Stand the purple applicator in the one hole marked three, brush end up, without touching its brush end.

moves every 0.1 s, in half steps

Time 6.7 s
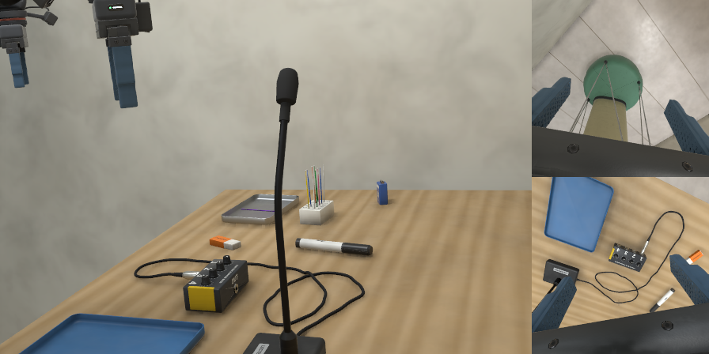C513 R453518453500600500470500596110e348426390 L359517603500600500529500404110e339354666

R496496501 L496498501
hold
R495494498
R493494492
R491494488
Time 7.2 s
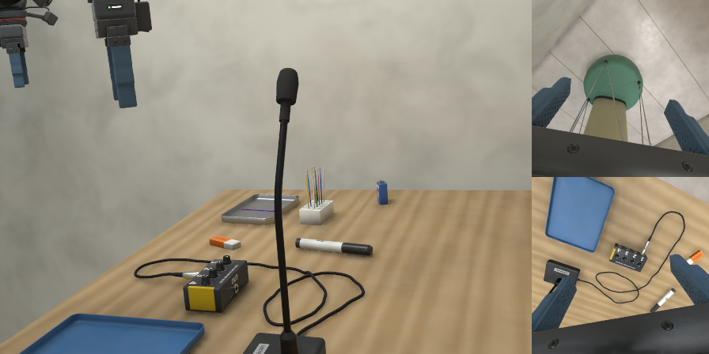C513 R453517452500600500470500596110e348427389 L359517603500600500529500404110e339354666

R490494485
R491492482499502498500e499518496
R489492478e493524492
R487494477e490524491
R487494477e493526494
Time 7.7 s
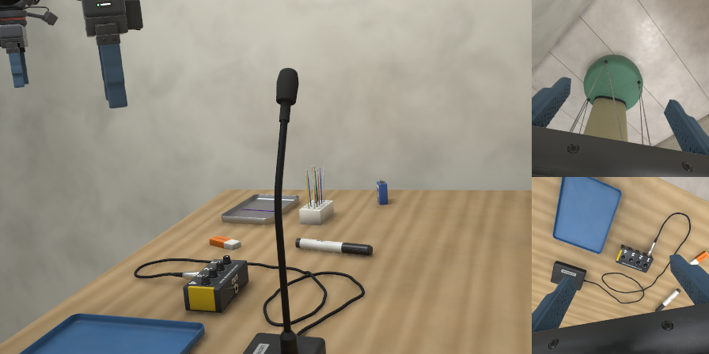C513 R452517446501600500471500596110e343436385 L359517603500600500529500404110e339354666

R484496476e493538494
R483498479e490558491
R484500483e491554495 Le513508499
R483506485
R485502489e495530498
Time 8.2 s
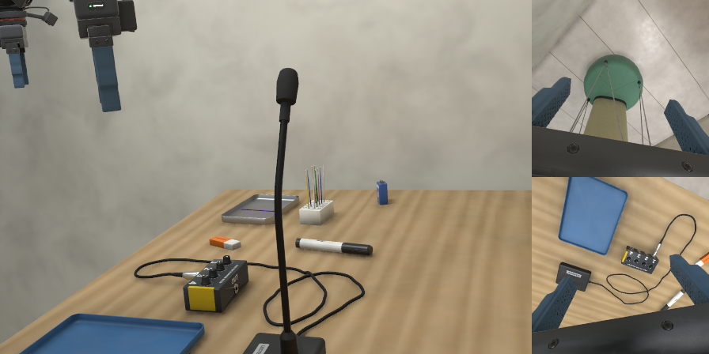C513 R450518442501600501472500596110e338460383 L359517603500600500529500404110e339354666

R483506494501498502500e501516502
R488502503e506520504
R493502505500496500500e509528507
R494508511e513550512
R500502517500496500500e519560516
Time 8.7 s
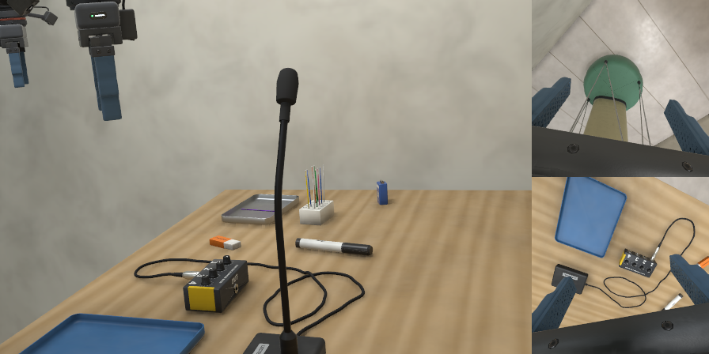C513 R450520444500600501469499595110e338468384 L359517603500600500529500404110e339354666

R503502523500496500500e524578523
R506498526502496499500e526582526
R507498527502496499500e529576529
R505496528500496500500e532568530
R506494530500496500500e532564532
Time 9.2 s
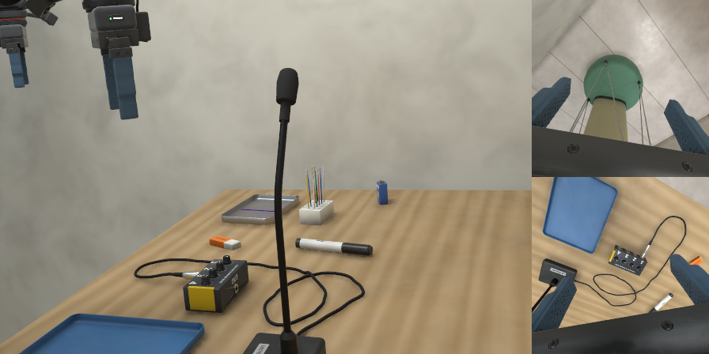C513 R453520451500600502465498594110e343484389 L359517603500600500529500404110e338354666

R507494527500496500500e529554529
R505494524499496498500e529546529
R504494520499496498500e526540526
R503494518e524532523
R501494514500498500500e521526520
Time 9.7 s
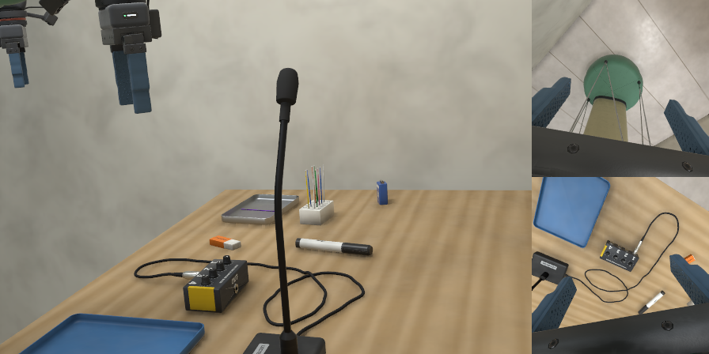C513 R455520457500600501462499592110e349493394 L359517603500600500529500404110e338354666

R499494509
hold
R496496501
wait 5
R494492500
hold
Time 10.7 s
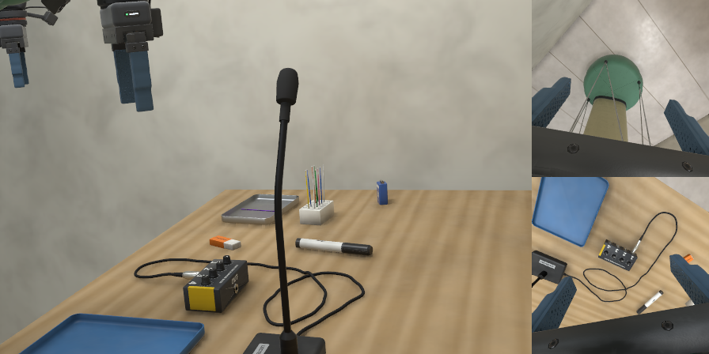C513 R455519458500600501461499592110e349494395 L359517603500600500529500404110e338354666

hold
hold
R503502525500488500490e523506515
R513510549502476499481e537508524
R523516573504462500500e552526539
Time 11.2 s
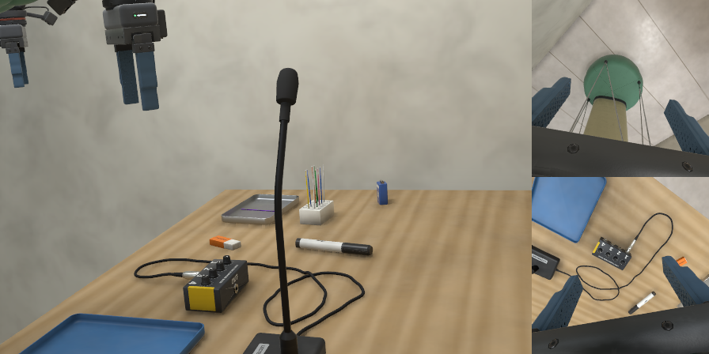C513 R457520463500600502453498588091e353494396 L359517603500600500529500404110e339354666

R528524592506452500490e563528550
R530528598506448498500e566534558
R530528596506448498491e565534560
R529530598506448500500e563540567
R530528596506448500490
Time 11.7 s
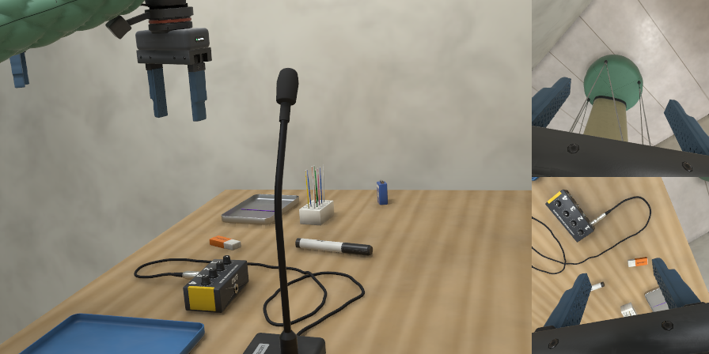C513 R465528486498600506420495560072e369502410 L359517603500600500529500404110e338354665

R530532596506448498500
R529534594506448498491
R527534595506448498500
R529538598506446498490
R530540596506446500500
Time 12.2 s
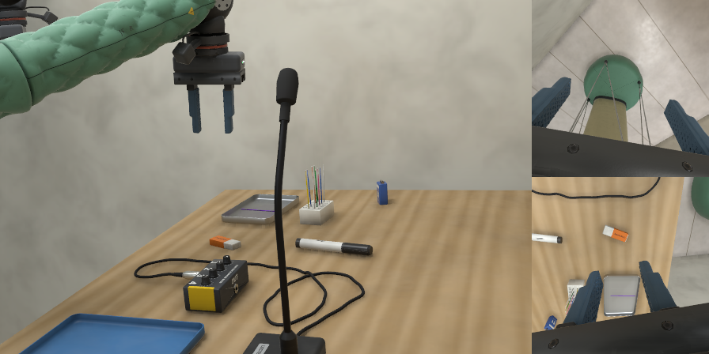C513 R474538512494599510401493513044e383511430 L359517603500600500529500404110e339353665

R528540592506448500491
R528544592506448498500
R529544588506450498500
R526546587506448498500
R525552589506446498500
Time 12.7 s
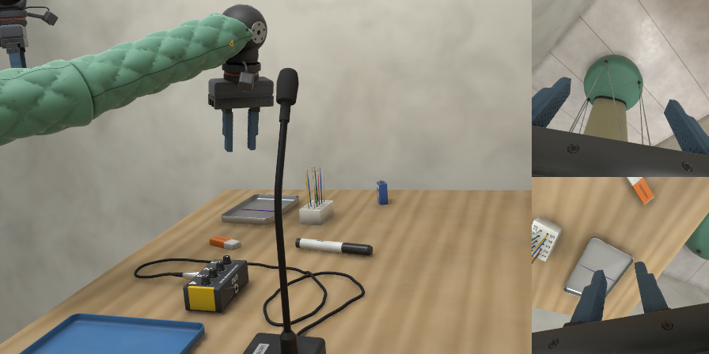C513 R484553540488599511410494458034e395516452 L359517603500600500529500404110e339353665

R526556582506450498500
R525560578506450498500
R520564572506450498500
R516566562506452498500
R513560542506460498500
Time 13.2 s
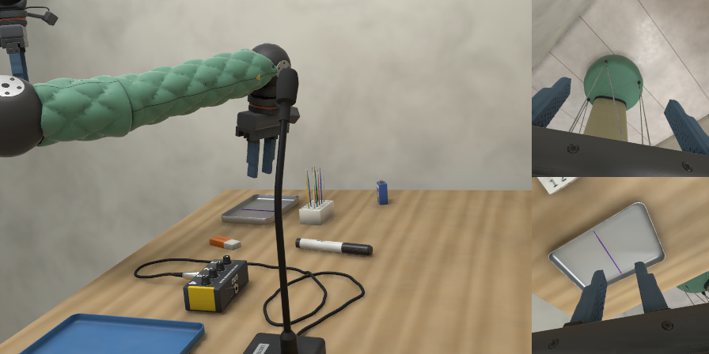C513 R491571561484598509440498420034e403519473 L359517604500600500529500404110e339353664

R507554527504468499500
R501538513502478499500
R499522503502486499500
R498510501
hold
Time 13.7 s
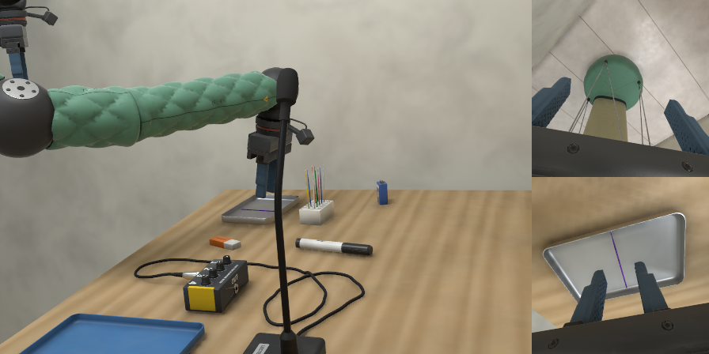C513 R492581564482598508456500410034e403521479 L359517603500600500529500404110e339353664

hold
R493504505499500498478
R490514506
R490522506
R491526504
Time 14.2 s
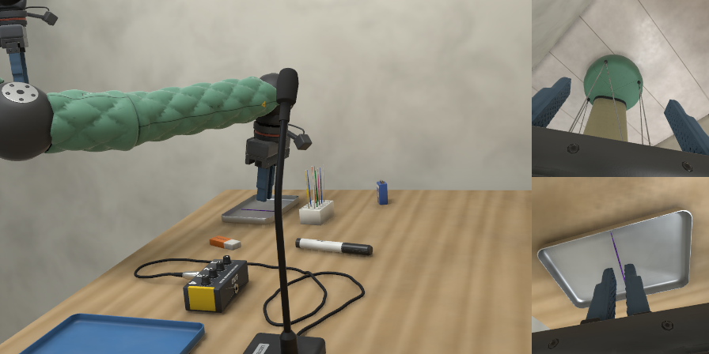C513 R491584565483598508456500410012e402522479 L359517603500600500529500404110e339353664

R494524502
R496520501
R496514501
R496506501
R498502501
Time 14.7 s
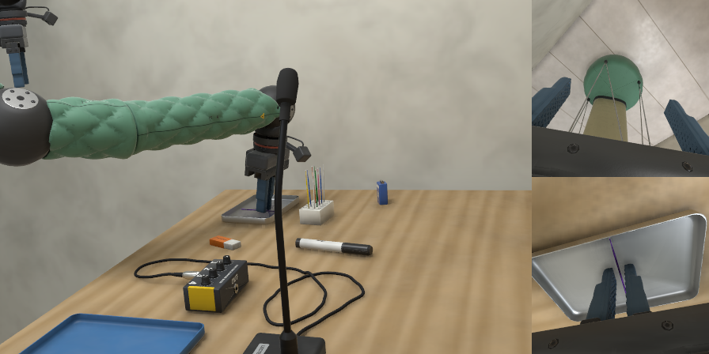C513 R490589565483598508456500410012e402524480 L359517603500600500529500404110e339353664

hold
hold
R498502501500500500497
hold
hold
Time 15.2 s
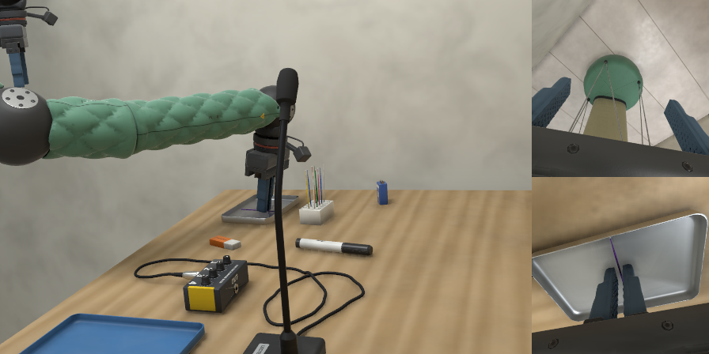C513 R490589566483598508456500410008e402524481 L359517603500600500529500404110e339353664

R497502499500500500497
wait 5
R496502500
hold
hold
R497490499499500498500
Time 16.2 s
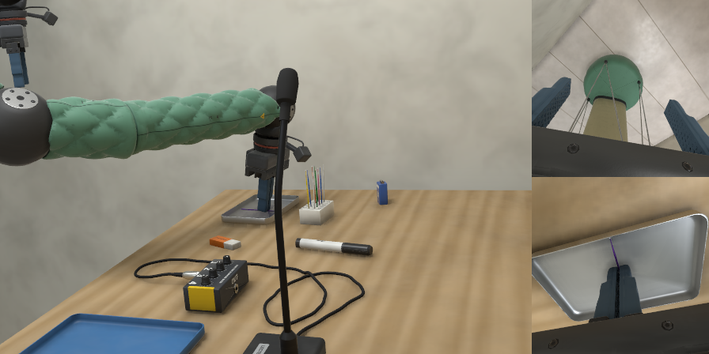C513 R490589566483598508456500410001e402524480 L359517603500600500529500404110e339353664

R497476499498500494500
R499458498493500488500
R499452498489500478500
R499454498486500471500
R500462496486500469500
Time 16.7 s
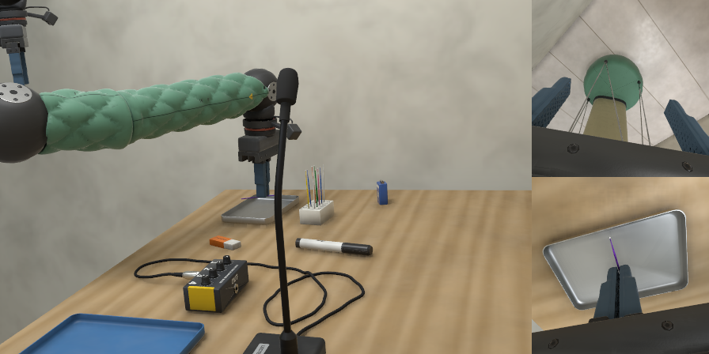C513 R491581565499600501456500410001e402521474 L359517603500600500529500404110e338353664

R502466495486500469500
R504470494483500468500
R504474494483500468500
R504476494485500467500
R503478492485500467500
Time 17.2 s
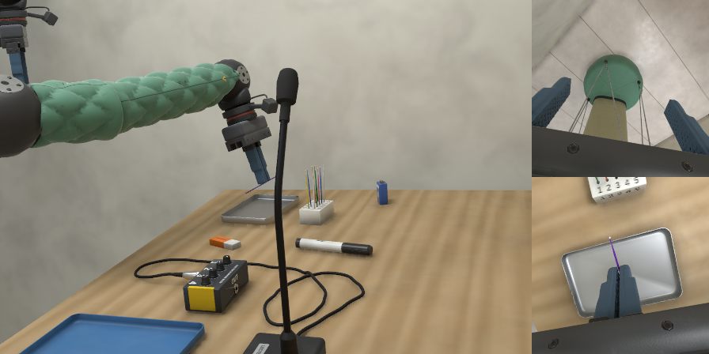C513 R492573563528595486456500410001e401518468 L359517603500600500529500404110e339353664

R504478494485500467500
R504480494485500467500
R506482493483500468500
R508484493483500468500
R507484491485502467500
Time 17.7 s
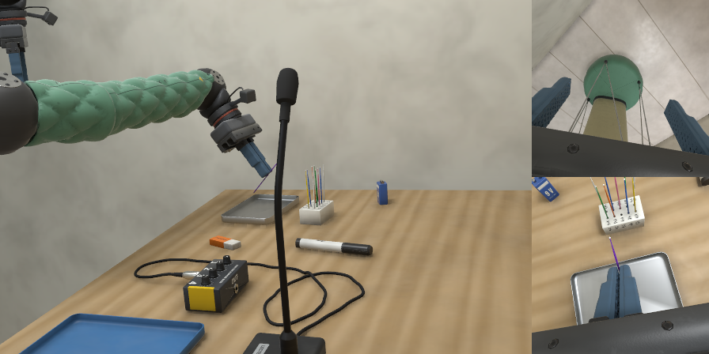C513 R495569561555579473456500410001e401517466 L359517603500600500529500404110e339353664

R509486490485502467500e506496509
R509488490483500468500
R509488490483500468500
R509490490485500467500
R513492490484500465500
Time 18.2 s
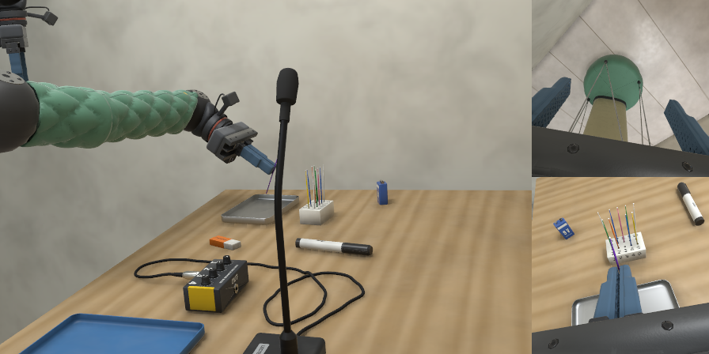C513 R497567558574556463456500410001e401516466 L359517603500600500529500404110e339353664

R514494488485500467500
R516496487485500467500
R521496483483500468500
R529500480484500472500
R536500477489500478500
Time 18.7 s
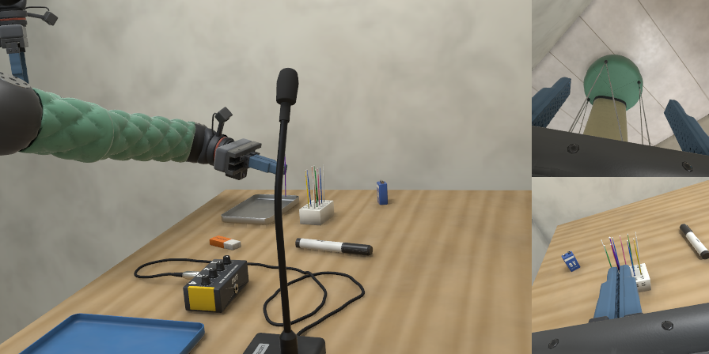C513 R504567553587523457456500410001e402518468 L359517603500600500529500404110e339353664

R536502477495500487500
R529502482
R521500487
R512496493
R506496498
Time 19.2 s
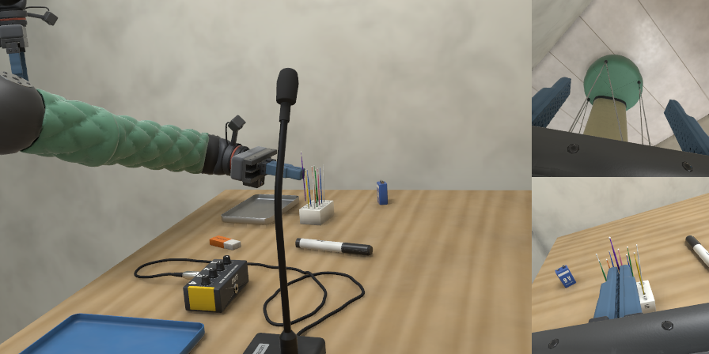C513 R512568548588517456455500410001e402517469 L359517603500600500529500404110e339353664

hold
hold
R502496499
R507496497
R511498496
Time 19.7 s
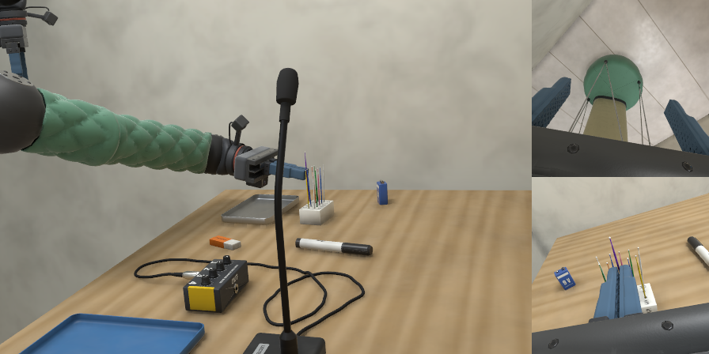C513 R514568547588517456455500410001e402517469 L359517603500600500529500404110e339353664

R511500496497498499500
R506500498
R499500498
hold
hold
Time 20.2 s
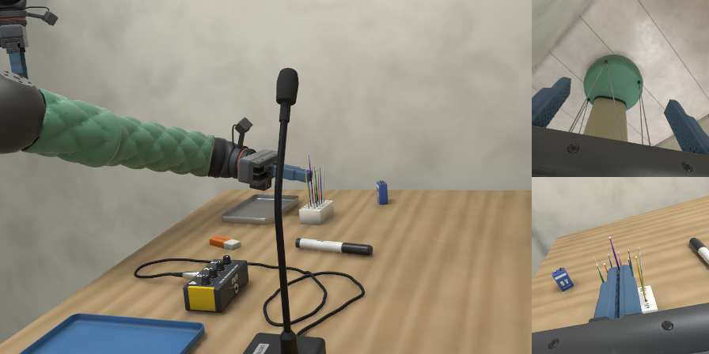C513 R515569547589516457456499410001e402517469 L359517603500600500529500404110e339353664

hold
R499498503
R499500503502502499500
R498500501
R498502501
R498502501
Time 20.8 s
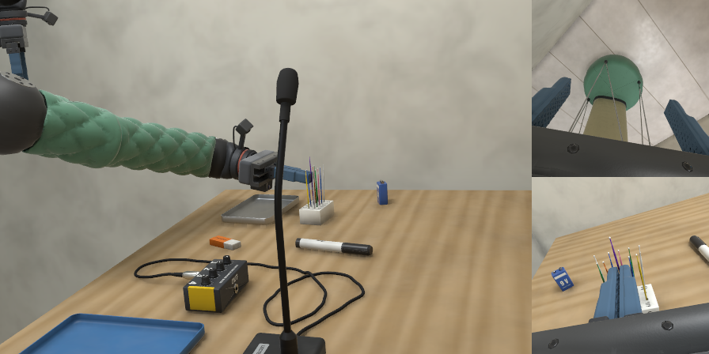C513 R516570547588517456455500410001e402518470 L359517603500600500529500404110e339353664

R496504501
R497508499
R498510501
R496510501
R496510501
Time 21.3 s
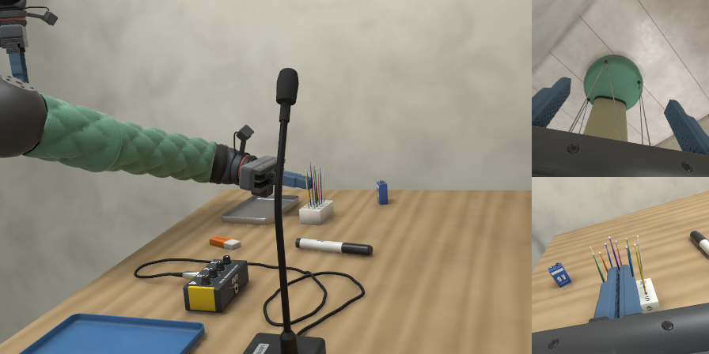C513 R516573547588517456455500410001e402519471 L359517603500600500529500404110e339353664

R498508501
R498506501
R496504501
hold
R499498503
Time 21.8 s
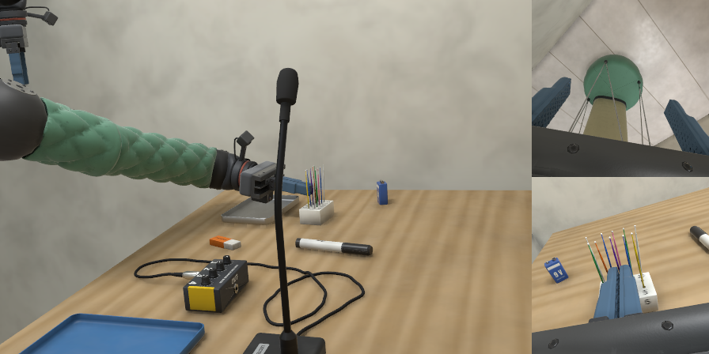C513 R516576547588517456455500410001e401520472 L359517603500600500529500404110e339353664

hold
hold
R496494501
R496494501500500500505
hold
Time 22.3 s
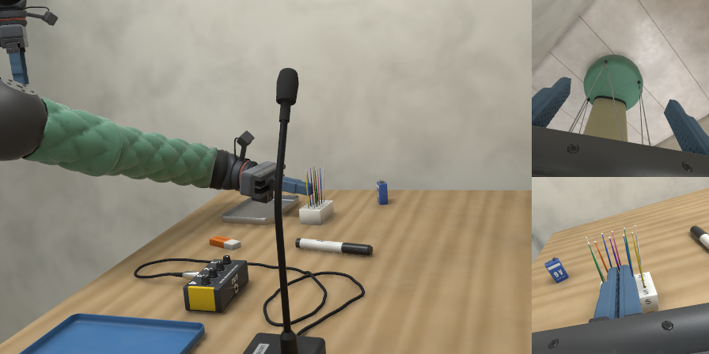C513 R516576547588517456455500410001e401520472 L359517603500600500529500404110e339353664

hold
hold
hold
hold
R491496504
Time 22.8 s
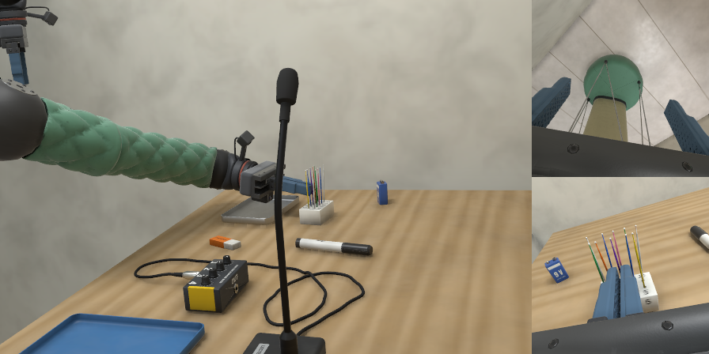C513 R516575547588517456455500410003e401520472 L359517603500600500529500404110e339353664

R483496507
R475494512e502502510
R467488515500500500540e504500509
R462482519500500500540
R458476519500500500540
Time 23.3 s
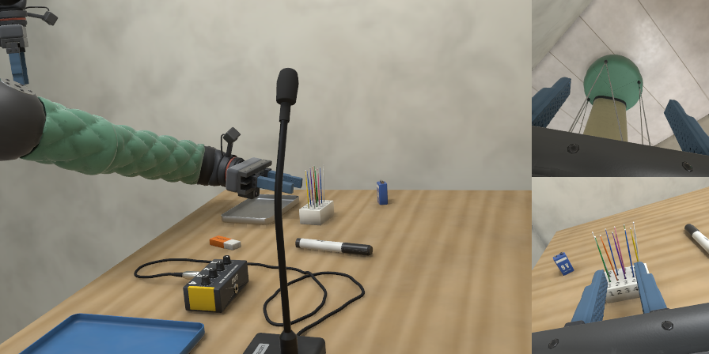C513 R508573551588517457456500410043e401520471 L359517603500600500529500404110e339353664

R453464523500500500527
R451454524
R461456520
R471462514
R480470510
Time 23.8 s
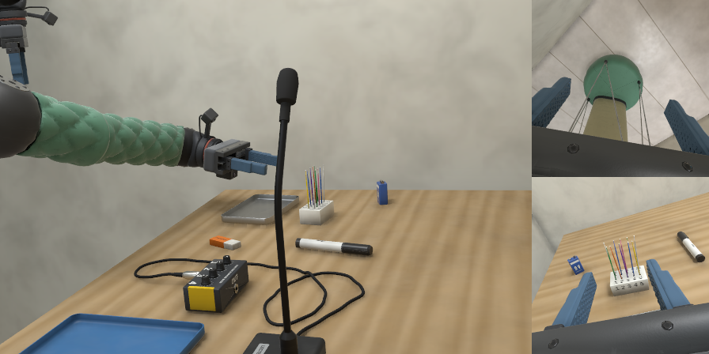C513 R498563556588517457456500410059e401519468 L359517603500600500529500404110e339353664

R488480507
R493488503
hold
hold
hold
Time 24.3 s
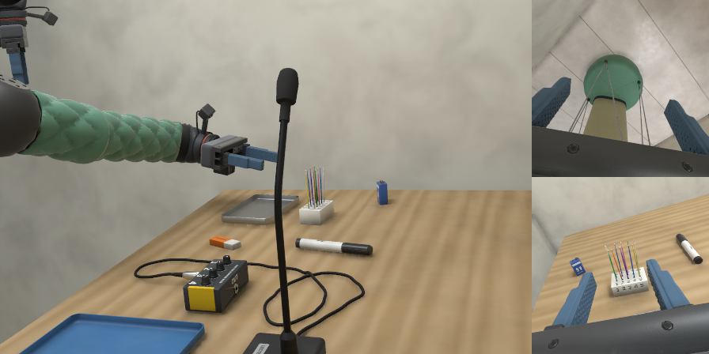C513 R497562556588517456456500410059e401518467 L359517603500600500529500404110e339353665

hold
hold
hold
hold
hold
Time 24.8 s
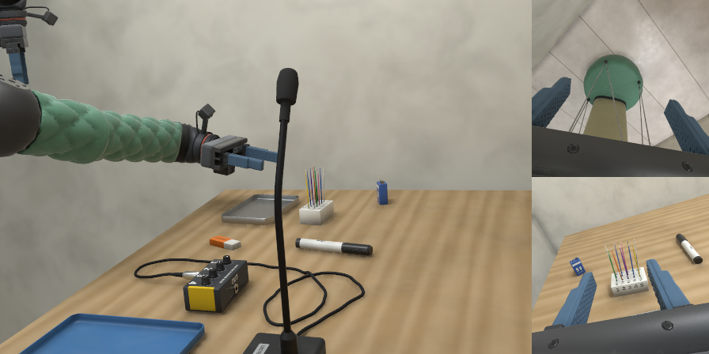C513 R497562556588517456456500410059e401518467 L359517603500600500529500404110e339353664

done
